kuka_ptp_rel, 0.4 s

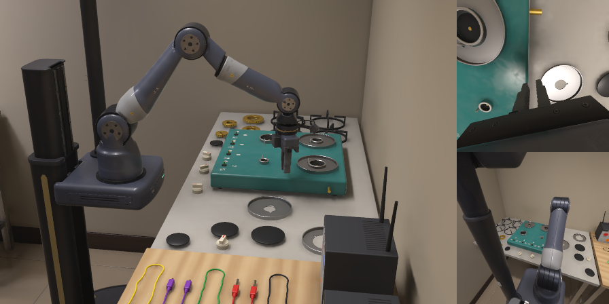R joints -4 48 69 0 63 -15, 597 40 944, 1 0 -100, 32 -95 0, 16. Torso joints 522. Base. Camera 651 -1538 1650, -14 91 -38, 99 15 0

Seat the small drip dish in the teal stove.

PTP_REL {A1 2.64, A2 -2.40, A3 14.32, A4 -0.02, A5 -11.71, A6 -3.32}
